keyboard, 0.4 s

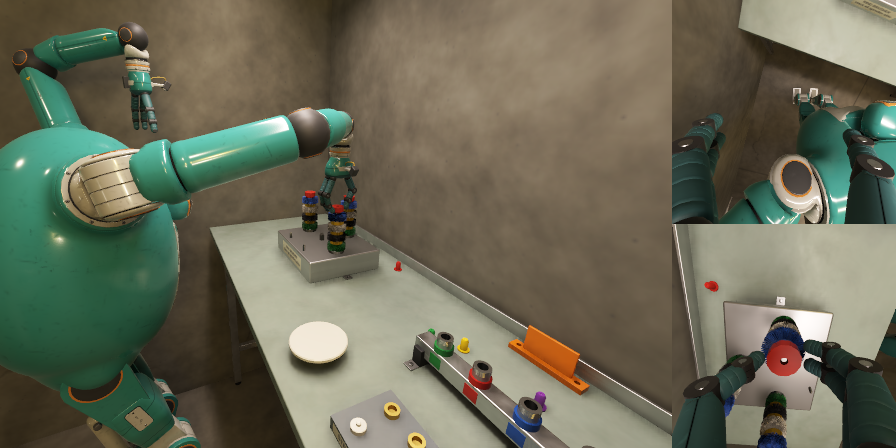R 16 269 943, 0 100 0, -80 0 -60, 42, tips 0 -30 145, 12 29 147, -12 29 146. L -563 62 1014, 0 100 0, 67 0 -74, 126, tips 0 75 145, 12 -74 147, -12 -74 147. Base. Camera 489, 1 33 94, 100 -3 0

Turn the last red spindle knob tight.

R> f1 q19 x29 thumb 0 17 -7 index 0 -11 -4 middle 0 -11 -4
